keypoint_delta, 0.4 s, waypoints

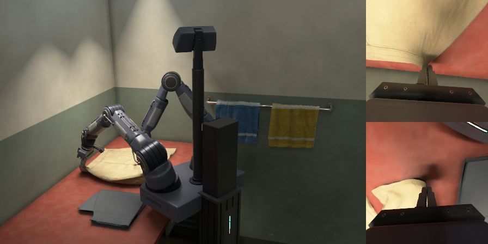R -212 867 1734, 0 100 0, -28 0 -96, 3. L -603 893 1905, -33 94 10, -25 1 -97, 3. Base. Camera 1768, -1 32 95, 100 2 0

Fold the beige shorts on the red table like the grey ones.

R508448532499500496501500505 L504470515500499504498499496 B500500500
